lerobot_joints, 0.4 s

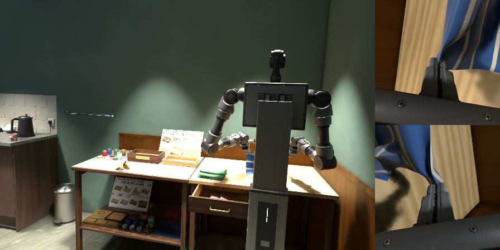R joints -4 11 -22 117 -1 -64 -68, 493 -152 979, 70 19 -69, 70 2 72, 2. L joints 2 24 -35 118 0 -61 -48, 484 150 979, 70 -23 -67, -69 -2 -72, 3. Torso joints 939. Base. Camera -1644 58 1423, 95 28 -12, 28 -96 3
{"right_j1.pos": -3.8, "right_j2.pos": 10.8, "right_j3.pos": -21.6, "right_j4.pos": 117.2, "right_j5.pos": -1.5, "right_j6.pos": -63.6, "right_j7.pos": -68.1, "right_grip.pos": 2, "left_j1.pos": 1.5, "left_j2.pos": 24.1, "left_j3.pos": -35.4, "left_j4.pos": 118.3, "left_j5.pos": -0.3, "left_j6.pos": -60.7, "left_j7.pos": -48.2, "left_grip.pos": 2, "t1.pos": 938.8, "forward.pos": 0.0, "left.pos": 0.0, "turn_left.pos": 0.0}

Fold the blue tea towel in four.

{"right_j1.pos": 2.9, "right_j2.pos": 7.0, "right_j3.pos": -17.5, "right_j4.pos": 105.4, "right_j5.pos": -9.4, "right_j6.pos": -63.2, "right_j7.pos": -65.0, "right_grip.pos": 3, "left_j1.pos": 8.3, "left_j2.pos": 20.4, "left_j3.pos": -31.1, "left_j4.pos": 106.5, "left_j5.pos": -15.5, "left_j6.pos": -59.8, "left_j7.pos": -38.5, "left_grip.pos": 3, "t1.pos": 939.0, "forward.pos": 0.1, "left.pos": 0.0, "turn_left.pos": 0.0}
